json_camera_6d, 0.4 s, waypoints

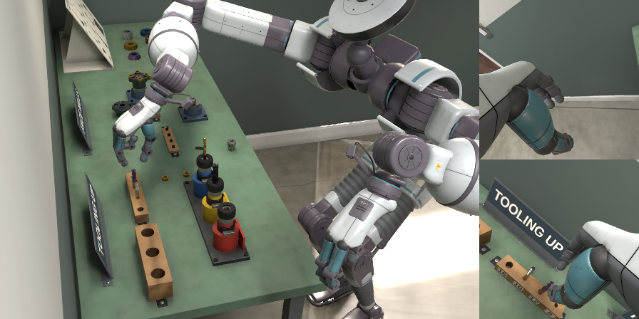R -286 -4 1567, -9 83 55, -87 21 -46, 18, tips 22 31 153, 23 85 154, 9 54 92. L 201 212 1144, -3 82 56, 65 -41 64, 62, tips 21 -17 154, 34 -99 155, 9 -99 155. Camera 1851, 4 -82 -57
{"right": {"position": [-0.286, -0.004, 1.567], "rotation": [0.493, 0.512, -0.703, -0.866, 0.208, -0.456], "gripper": 0.018, "thumb": [0.022, 0.031, 0.153], "index": [0.023, 0.085, 0.154], "middle": [0.009, 0.054, 0.092]}, "left": {"position": [0.201, 0.212, 1.144], "rotation": [-0.761, -0.388, 0.520, 0.648, -0.411, 0.641], "gripper": 0.062, "thumb": [0.021, -0.017, 0.154], "index": [0.034, -0.099, 0.155], "middle": [0.009, -0.099, 0.155]}}

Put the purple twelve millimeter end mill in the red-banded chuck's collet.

{"right": {"position": [-0.292, 0.003, 1.572], "rotation": [0.493, 0.514, -0.702, -0.865, 0.200, -0.461], "gripper": 0.018, "thumb": [0.022, 0.031, 0.153], "index": [0.023, 0.085, 0.154], "middle": [0.009, 0.054, 0.092]}, "left": {"position": [0.202, 0.211, 1.144], "rotation": [-0.760, -0.389, 0.520, 0.648, -0.411, 0.641], "gripper": 0.062, "thumb": [0.021, -0.016, 0.154], "index": [0.034, -0.099, 0.155], "middle": [0.009, -0.099, 0.155]}}
